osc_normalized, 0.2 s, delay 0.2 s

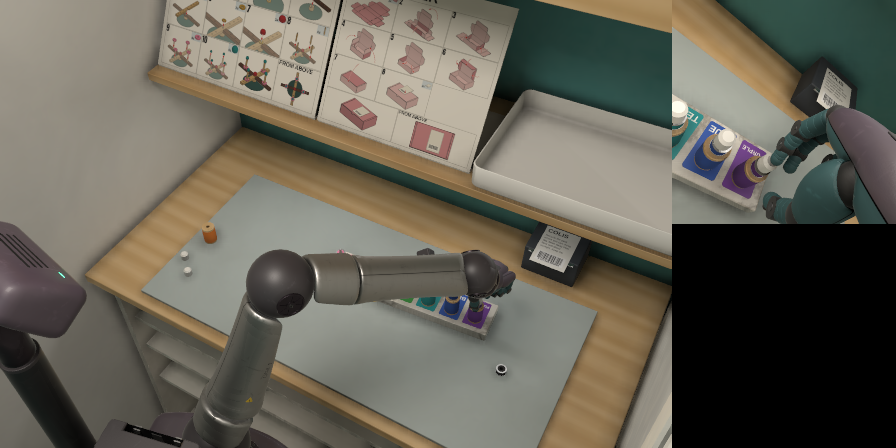R 500 -369 123, 0 0 -100, 98 -21 0, 24, tips 15 27 124, 24 66 125, 7 67 125, -10 40 64, -21 39 57. Base. Camera -416 -421 1277, 65 24 -72, 31 -95 -4

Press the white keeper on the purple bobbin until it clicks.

[-0.002, 0.001, -0.033, 0.000, 0.000, 0.000, 0.49, 0.000, 0.000, 0.000, 0.001, 0.009, 0.003, 0.000, 0.000, 0.000, 0.000, 0.000, 0.007, 0.000, 0.000, 0.000, 0.000, 0.000, 0.000]
